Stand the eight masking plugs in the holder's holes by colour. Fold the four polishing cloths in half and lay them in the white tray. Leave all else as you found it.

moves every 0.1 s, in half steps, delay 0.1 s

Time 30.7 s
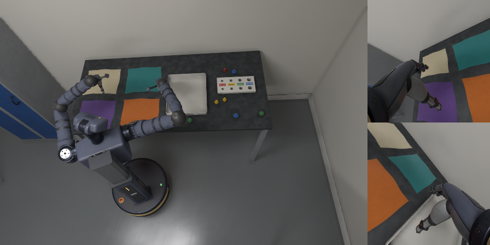C562 R421888524500600500465500594096t515488623i521606624m504606625r487607622l472604602e463830429 L321854515500600500535500406096t515512623i521394624m504394625r487393622l472396602e262842467

hold
R500496500 L500496500
R500486500e500486500 L500486500e500486500
R498474499e500472500 L500472500e500472500
R498462499e500462500 L498462499e500462500
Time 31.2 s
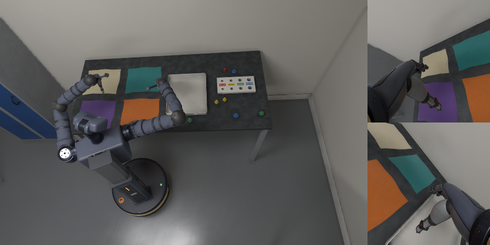C562 R421884524500600500465500594096t515488623i521606624m504606625r487607622l472604602e463827429 L321850515500600500535500406096t515512623i521394624m504394625r487393622l472396602e262839467

R498452499e500460500 L498454499e501456498
R500448500e500458500 L498448499e503454500
R500452500e500458500 L500452500e503454500
R500460500e500458500 L500460500e500460500
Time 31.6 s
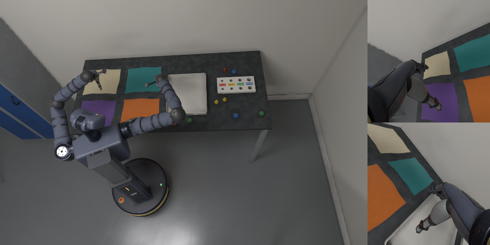C562 R421874524500600500465500594096t515488623i521606624m504606625r487607622l472604602e463818429 L321840515500600500535500406096t515512623i521394624m504394625r487393622l472396602e262829467

R500462500e500460500 L500462500e500462500
R500460500e500460500 L500462500e500460500
R500458500e500460500 L500460500e500460500
R500460500e500460500 L498460499e500460500
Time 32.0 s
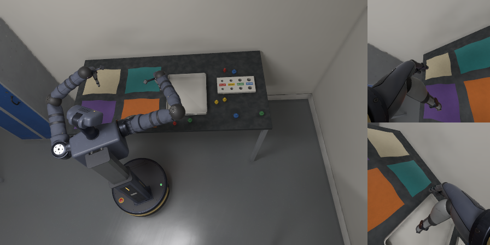C562 R421866524500600500465500594096t515488623i521606624m504606625r487607622l472604602e462809429 L321831515500600500535500406096t515512623i521394624m504394625r487393622l472396602e262820467

R500462500e500462500 L498462499e500462500
R500464500e500462500 L500464500e500462500
R500462500e500462500 L500462500e500462500
R498462499e500462500 L500462500e500462500
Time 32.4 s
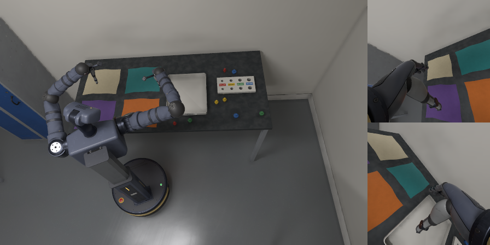C562 R421857524500600500465500594096t515488623i521606624m504606625r487607622l472604602e462801429 L321823515500600500535500406096t515512623i521394624m504394625r487393622l472396602e262812467

R498462499e500462500 L498462499e500464500
R500468500e500462500 L498468499e499466502
R500480500e502468501 L500480500e496476502
L500494500
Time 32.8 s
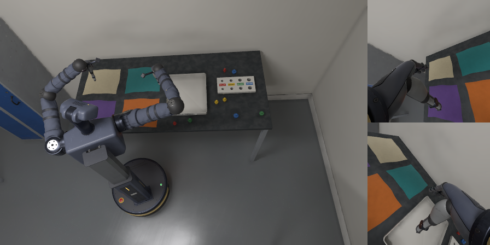C562 R421851524500600500465500594096t515488623i521606624m504606625r487607622l472604602e463793430 L321816515500600500535500406096t515512623i521394624m504394625r487393622l472396602e262805467

hold
hold
hold
hold
hold
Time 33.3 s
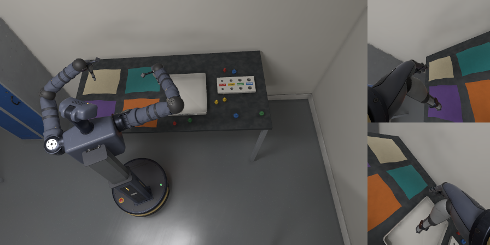C562 R421851524500600500465500594096t515488623i521606624m504606625r487607622l472604602e463793430 L321817515500600500535500406096t515512623i521394624m504394625r487393622l472396602e262805467

B500500496
B500500491
B500500484
B500500479
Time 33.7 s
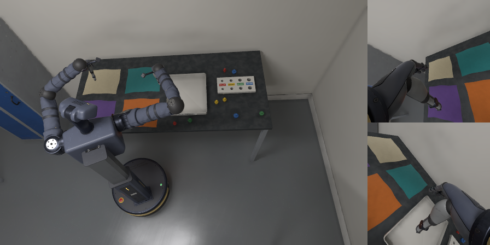C562 R423851523500600500466500594096t515488623i521606624m504606625r487607622l472604602e463793427 L323816515500600500534500406096t515512623i521394624m504394625r487393622l472396602e263804469

R503500497 B500500473
B500500468
R501498498 B500500462
L503500500 B500500458
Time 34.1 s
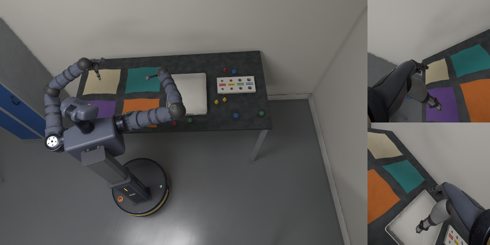C562 R436851513500600500476500597096t515488623i521606624m504606625r487607622l472604602e466793414 L335816516500600500524500403096t515512623i521394624m504394625r487393622l472396602e271804476

B500500453
R501500498 B500500448
B500500443
B500500439
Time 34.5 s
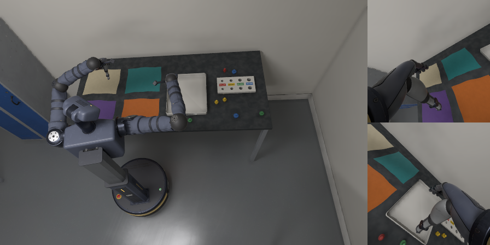C562 R451851500500600500489500599096t515488623i521606624m504606625r487607622l472604602e468793395 L352817516500600500511500401096t515512623i521394624m504394625r487393622l472396602e285804486

B500500435
B500500432
B500500429
B500500426
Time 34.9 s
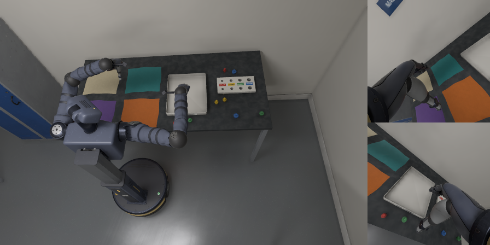C562 R470851475500600500509500600096t515488623i521606624m504606625r487607622l472604602e465793369 L376817511500600500491500400096t515512623i521394624m504394625r487393622l472396602e305804496

B500500423
R500498497 L500498497 B500500420
B500500418
B500500417
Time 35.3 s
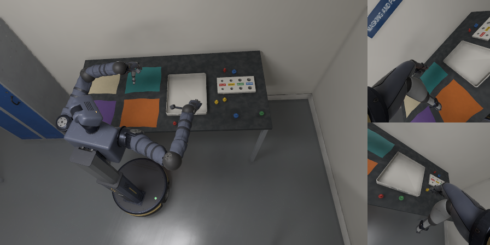C562 R486851442500600500533500595096t515488623i521606624m504606625r487607622l472604602e455793339 L403816500500600500467500405096t515512623i521394624m504394625r487393622l472396602e331804501

B500500416
B500500415
B500500414
B500500414
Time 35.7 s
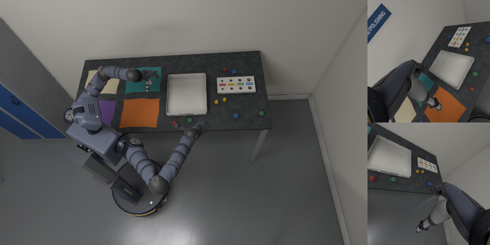C562 R493851404500600500556500583096t515488623i521606624m504606625r487607622l472604602e437793312 L428816480500600500444500417096t515512623i521394624m504394625r487393622l472396602e359804500

B500500415
B500500416
B500500417
B500500418
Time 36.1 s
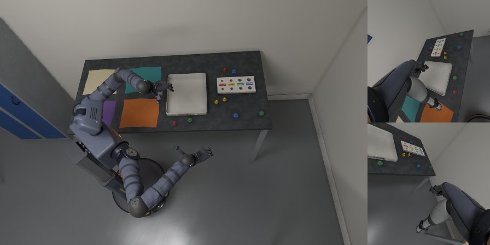C562 R491851364500600500575500566096t515488623i521606624m504606625r487607622l472604602e413793290 L447816455500600500425500434096t515512623i521394624m504394625r487393622l472396602e385804492

B500500420
B500500423
B500500426
R499500502 B500500429
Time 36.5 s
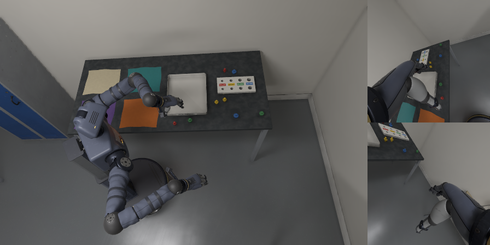C562 R479851329500600500589500546096t515488623i521606624m504606625r487607622l472604602e387793276 L459816428500600500411500454096t515512623i521394624m504394625r487393622l472396602e407804479

B500500432
B500500436
B500500440
L500500503 B500500444
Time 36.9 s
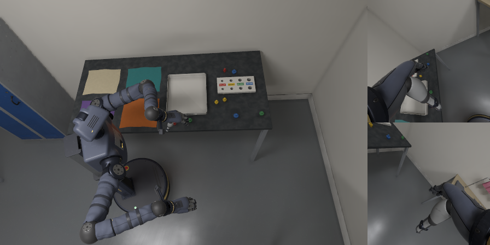C562 R463851303500600500596500527096t515488623i521606624m504606625r487607622l472604602e362793269 L463816403500600500404500473096t515512623i521394624m504394625r487393622l472396602e422804465

B500500448
B500500453
B500500458
R502500501 B500500464
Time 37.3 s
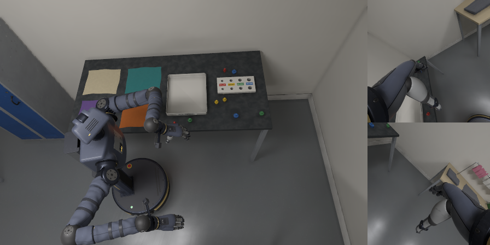C562 R446851283500600500599500511096t515488623i521606624m504606625r487607622l472604602e344793268 L463816383500600500401500489096t515512623i521394624m504394625r487393622l472396602e432804452

B500500469
R502498504 L500500503 B500500475
B500500480
B500500486
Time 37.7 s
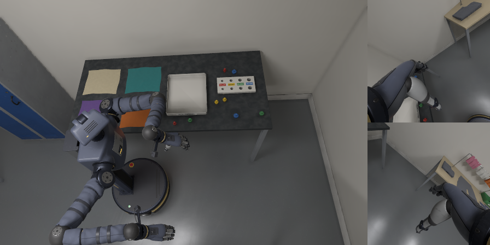C562 R438851276500600500600500503096t515488623i521606624m504606625r487607622l472604602e334793268 L462816374500600500400500497096t515512623i521394624m504394625r487393622l472396602e436804445

R502500501 L500500503 B500500491
hold
hold
hold
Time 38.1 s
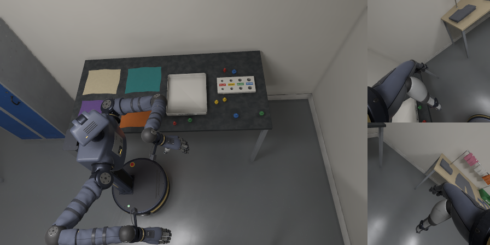C562 R435851274500600500600500501096t515488623i521606624m504606625r487607622l472604602e332793268 L461816371500600500400500499096t515512623i521394624m504394625r487393622l472396602e437804443

hold
B503500500
B508500499
B514500499
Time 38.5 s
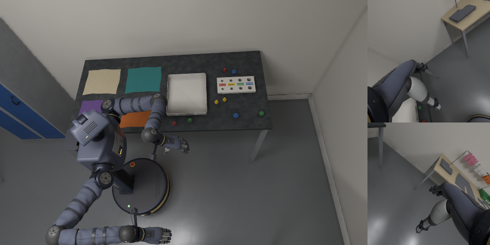C562 R437850274500600500600500501096t515488623i521606624m504606625r487607622l472604602e334793268 L463816371500600500400500499096t515512623i521394624m504394625r487393622l472396602e439804443

B519500499
B524500498
B530500497
B535500497
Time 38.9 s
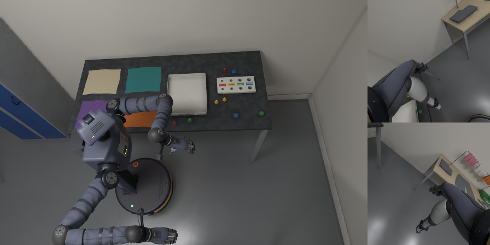C562 R446851274500600500600500500096t515488623i521606624m504606625r487607622l472604602e343793268 L473816371500600500400500500096t515512623i521394624m504394625r487393622l472396602e449805443

B539500497
B543500497
B548500496
B552500496
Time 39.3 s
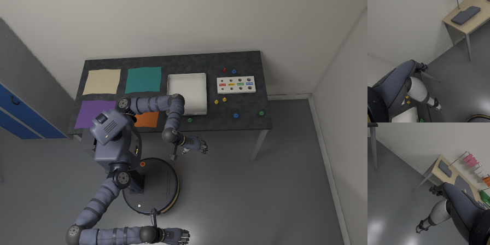C562 R464851273500600500600500499096t515488623i521606624m504606625r487607622l472604602e361793268 L491816370500600500400500501096t515512623i521394624m504394625r487393622l472396602e469804442

B556500496
B559500495
B563500495
B565499495
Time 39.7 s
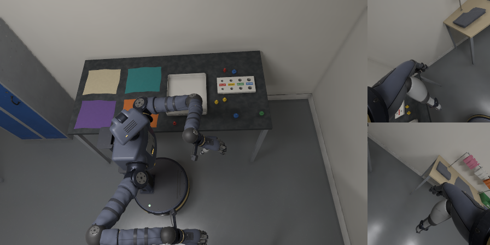C562 R488851271500600500600500498096t515488623i521606624m504606625r487607622l472604602e385793268 L517816368500600500400500502096t515512623i521394624m504394625r487393622l472396602e495804440

B567499495
B570500496
B572500497
B572499494
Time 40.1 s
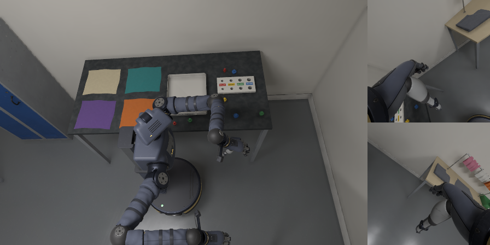C562 R517851269500600500600500497096t515488623i521606624m504606625r487607622l472604602e414793267 L547816365500600500400500503096t515512623i521394624m504394625r487393622l472396602e526804438

B573499494
B574500496
B574500496
B573499494
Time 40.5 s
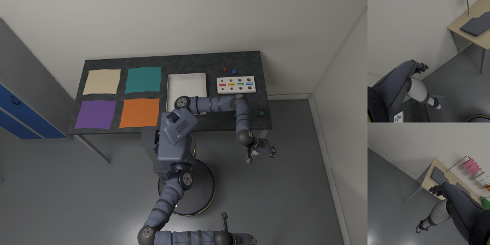C562 R547851266500600500600500495096t515488623i521606624m504606625r487607622l472604602e444793266 L579816362500600500400500505096t515512623i521394624m504394625r487393622l472396602e559804435

B573499494
B572500496
B570500496
B568500495
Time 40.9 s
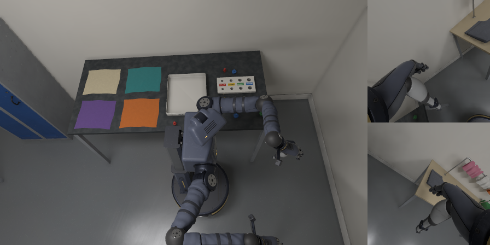C562 R580851263500600500600500493096t515488623i521606624m504606625r487607622l472604602e473793264 L614817357500600500400500507096t515512623i521394624m504394625r487393622l472396602e591804432

B565499495
B563499495
B560500496
B556500498
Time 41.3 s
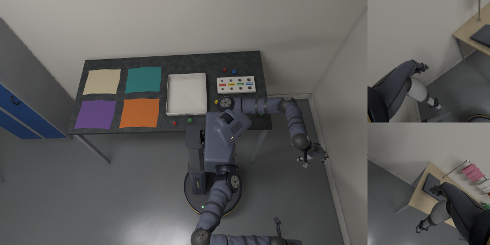C562 R606851259500600500600500492096t515488623i521606624m504606625r487607622l472604602e499793263 L640817354500600500400500508096t515512623i521394624m504394625r487393622l472396602e620804428

B552500496
B549500496
B545500496
B540500497
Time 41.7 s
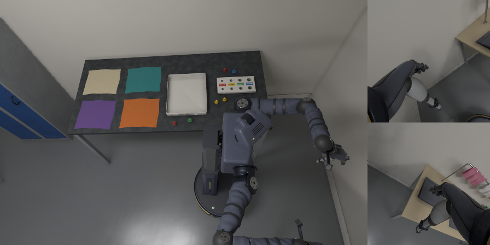C562 R623851257500600500600500491096t515488623i521606624m504606625r487607622l472604602e520793261 L659817351500600500400500509096t515512623i521394624m504394625r487393622l472396602e642804425

B535500497
B530500498
B525500498
B520500498
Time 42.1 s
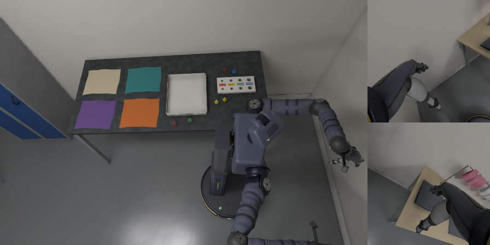C562 R637851255500600500600500490096t515488623i521606624m504606625r487607622l472604602e532793260 L673817349500600500400500510096t515512623i521394624m504394625r487393622l472396602e655804423

B515500499
B510500499
hold
B500500503
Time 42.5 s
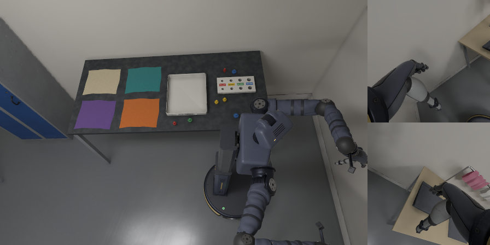C562 R640851254500600500599500490096t515488623i521606624m504606625r487607622l472604602e537793259 L677817348500600500401500510096t515512623i521394624m504394625r487393622l472396602e660804422

B499500510
B500500518
B500500525
R506500502 B500500533
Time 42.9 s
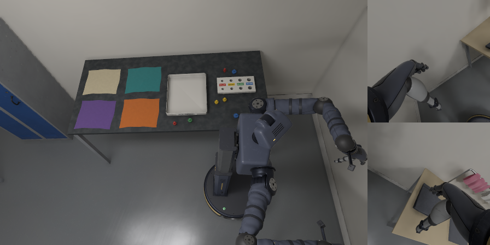C562 R647851259500600500600500496096t515488623i521606624m504606625r487607622l472604602e542793259 L678816355500600500400500504096t515512623i521394624m504394625r487393622l472396602e658804427

B500500540
R500500503 L499500504 B500500546
B500500551
B500500557
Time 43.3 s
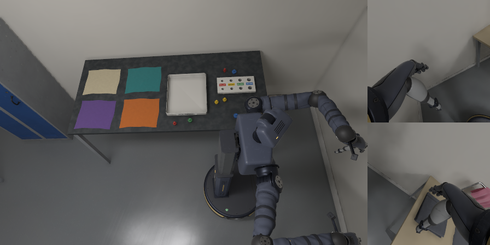C562 R665851274500600500599500510096t515488623i521606624m504606625r487607622l472604602e560793257 L681816373500600500401500490096t515512623i521394624m504394625r487393622l472396602e651805440

B500500563
R503500503 B500500568
L500500503 B500500571
B500500575
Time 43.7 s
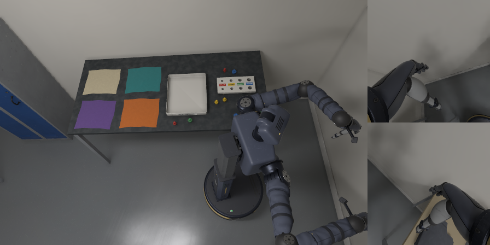C562 R683851295500600500596500528096t515488623i521606624m504606625r487607622l472604602e586793260 L681817395500600500404500472096t515512623i521394624m504394625r487393622l472396602e638805458

B500500578
L499498502 B500500581
R499498502 B500500582
B500500583
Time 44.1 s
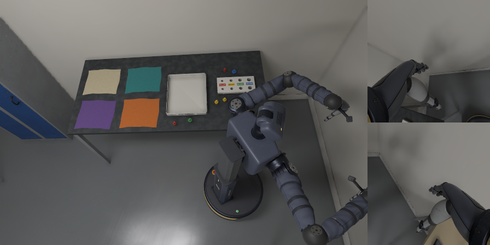C562 R701851328500600500586500551096t515488623i521606624m504606625r487607622l472604602e615793270 L675816425500600500414500449096t515512623i521394624m504394625r487393622l472396602e618805475

B500500583
B500500583
B500500582
B500500580
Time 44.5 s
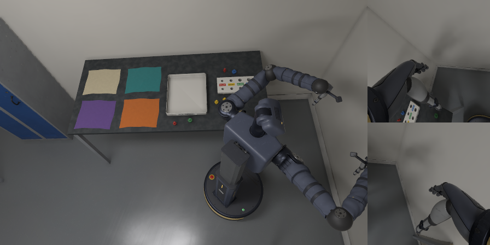C562 R711851370500600500569500573096t515488623i521606624m504606625r487607622l472604602e642793288 L659816455500600500431500427096t515512623i521394624m504394625r487393622l472396602e593805487

B500500577
B500500574
B500500571
B500500566
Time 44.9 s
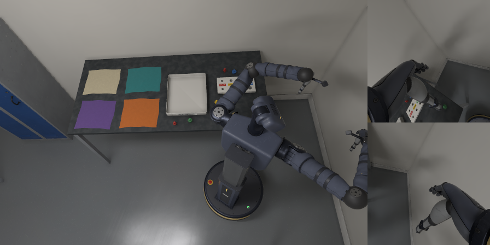C562 R711851400500600500553500585096t515488623i521606624m504606625r487607622l472604602e661793309 L643816474500600500447500415096t515512623i521394624m504394625r487393622l472396602e569805492

B500500561
R500500497 B500500556
B500500550
B500500543
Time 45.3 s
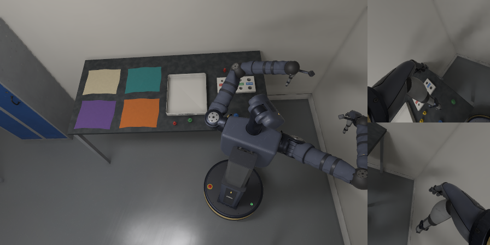C562 R705851428500600500536500593096t515488623i521606624m504606625r487607622l472604602e673793328 L624816488500600500464500407096t515512623i521394624m504394625r487393622l472396602e550805492

L501500498 B500500536
R500500497 B500500530
B500500523
B500500515
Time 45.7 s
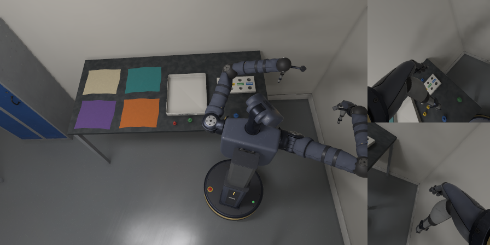C562 R701851439500600500528500596096t515488623i521606624m504606625r487607622l472604602e677793339 L616817493500600500472500404096t515512623i521394624m504394625r487393622l472396602e540805491

R500498497 L503500497 B500500507
hold
R501500498
hold
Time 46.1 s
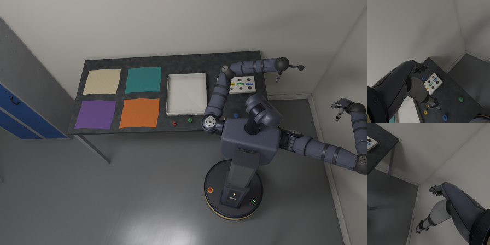C562 R701851441500600500527500596096t515488623i521606624m504606625r487607622l472604602e678793340 L615817493500600500473500404096t515512623i521394624m504394625r487393622l472396602e539805490

hold
hold
hold
Lr500503501
Li501500500m501500500r500525500l501510505
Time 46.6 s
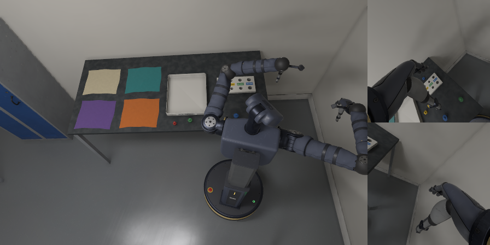C562 R701851441500600500527500596096t515488623i521606624m504606625r487607622l472604602e678793340 L615817493500600500473500404096t515512623i521394624m504394625r487394622l472396602e539805490

Li502500500m502500500r501555484l504540505
Li502500500r502559458l507562483
Lr502538446l506552457
Lr502513462l503524456
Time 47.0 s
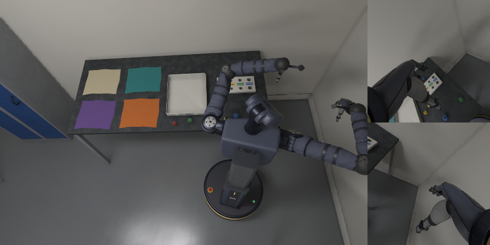C562 R701851441500600500527500596096t515488623i521606624m504606625r487607622l472604602e678793340 L615817493500600500473500404096t515512623i523395624m506394625r489455593l477450598e539805490

Ll500503473
Lr500500496l500500493
L500504500t500495501i501508501m500505500l500499496
L498518499500504500500t500488501i501515501m500512500e488502505
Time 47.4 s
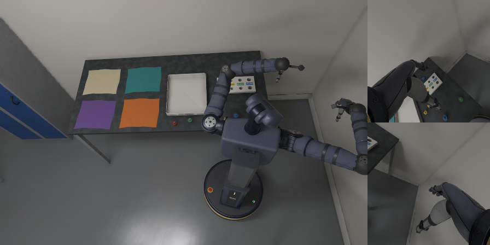C562 R701851441500600500527500596096t515488623i521606624m504606625r487607622l472604602e678793340 L615817493500600500473500404096t515512623i523395624m506394625r490460567l478462562e539805490

L497536497500508500500t500488501i500514501m500512500e474500510
L494556495500512500500t500487500i500511500m500512500e463502513
L494568495500516500500t500488500i500511500m500512500e457502514
L494572495500518500500t500487500i500511500m500512500e456500513
